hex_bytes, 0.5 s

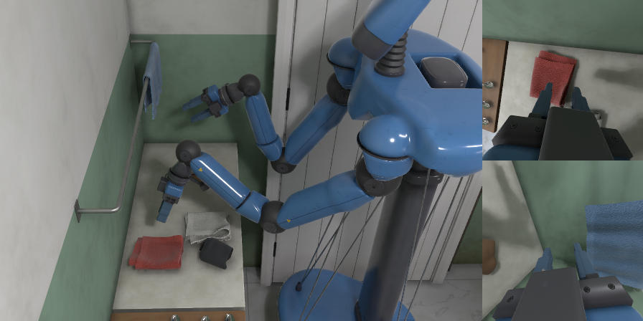R -154 944 1467, -88 47 -3, -47 -88 -2, 44. L -221 1113 1148, -37 89 -25, -3 26 97, 40. Base. Camera 2014, 1 62 79, 100 -2 0

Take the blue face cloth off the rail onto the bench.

7A086D7CA7BF7B08098928238726907868E5961942800800800
